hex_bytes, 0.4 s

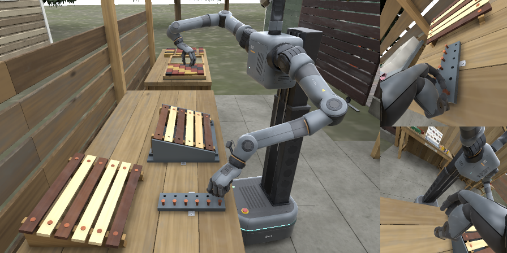R -15 411 1681, 0 100 -1, 87 -1 -49, 43, tips 17 17 124, 26 77 125, 6 76 125, -15 77 121. L 105 682 732, 0 100 0, 83 0 56, 1, tips 17 -32 108, 25 -56 109, 6 -44 68, -13 -40 60. Base. Camera 702, 0 47 88, 100 1 0

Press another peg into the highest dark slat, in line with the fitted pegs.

8008008008008008008E18008008008008008008008008008008008008C782E666800800838FFF8008008008008008008007F97D67FF7F37E8800800800
